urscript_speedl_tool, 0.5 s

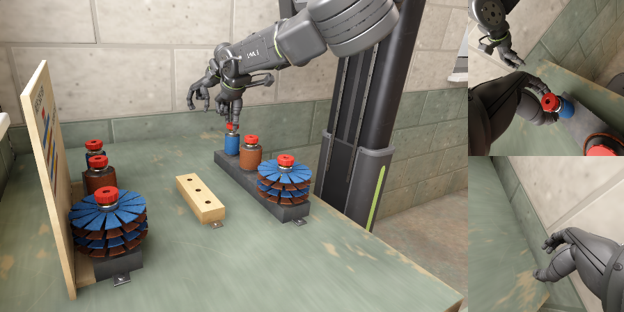R -113 246 1002, -2 100 2, -87 -3 49, 41, tips 12 12 104, 20 66 105, 5 66 105, -8 34 56, -18 33 50. L 5 233 773, 1 100 -2, 23 -2 -97, 38, tips 13 -14 104, 20 -65 106, 6 -64 105, -9 -34 50, -18 -33 46. Base. Camera 358, 1 39 92, 100 -4 0

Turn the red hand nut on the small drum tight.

speedl(in_tool([0.000, -0.001, 0.000, 0.00, 0.00, 0.00]), a=5) # right
rq_move(126) # right
set_thumb([0.000, 0.000, 0.000]) # right
set_index([0.000, 0.000, 0.000]) # right
set_middle([0.000, 0.000, 0.000]) # right
set_ring([0.000, 0.000, 0.000]) # right
set_little([0.000, 0.000, 0.000]) # right
speedl(in_tool([-0.002, 0.003, 0.000, 0.01, -0.01, -1.39]), a=5) # left
rq_move(140) # left
set_thumb([0.000, 0.000, 0.000]) # left
set_index([0.000, 0.002, 0.000]) # left
set_middle([0.000, 0.000, 0.000]) # left
set_ring([0.000, 0.000, 0.005]) # left
set_little([0.001, 0.000, 0.004]) # left
set_base([0.000, 0.000, 0.000])
